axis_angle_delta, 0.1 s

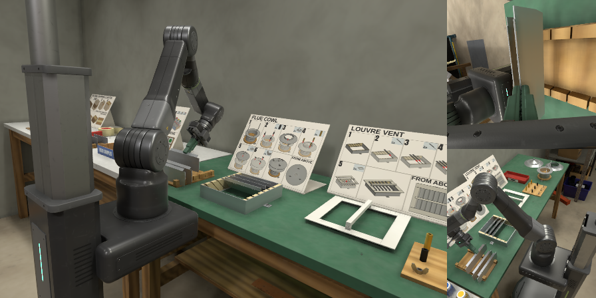R 412 185 972, -70 2 -71, 71 -1 -71, 1. Base. Camera -410 -669 1249, 76 61 -21, 63 -77 5

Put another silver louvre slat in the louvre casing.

position: -0.7 -2.3 4.1; rotation: 0.00 -1.00 0.00 3.8; gripper: 0.0
base: 0.0 0.0 0.0
